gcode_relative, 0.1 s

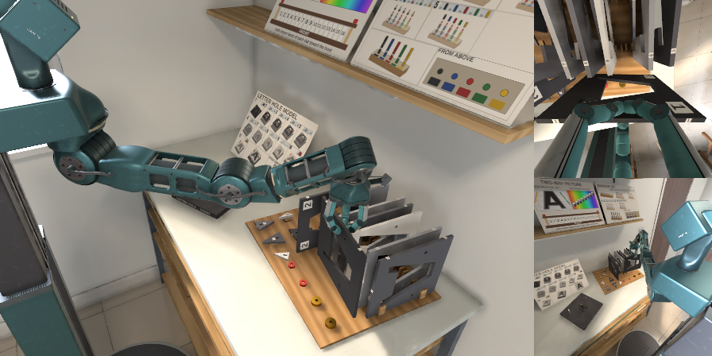R 570 -337 1106, -3 -2 -100, -69 -73 3, 2, tips 0 -6 149, 6 3 150, -13 8 153. Base. Camera 45 -846 1713, 43 72 -55, 86 -51 1

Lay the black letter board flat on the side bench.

G91 G1 X-5.1 Y-6.6 Z8.0 A-0.8 B0.5 C-2.4 S37.9
